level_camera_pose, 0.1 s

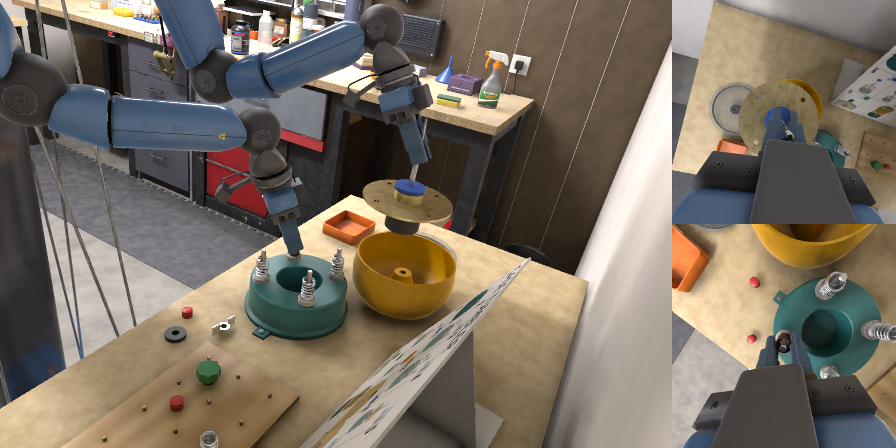R -21 474 810, 32 94 10, 30 0 -95, 21. L 186 293 845, 44 87 -23, -45 0 -89, 10. Camera 572, 6 47 88, 99 -12 0
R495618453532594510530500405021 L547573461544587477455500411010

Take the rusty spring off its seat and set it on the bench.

R495614453533594510530500405000 L546572461544587477455500411000
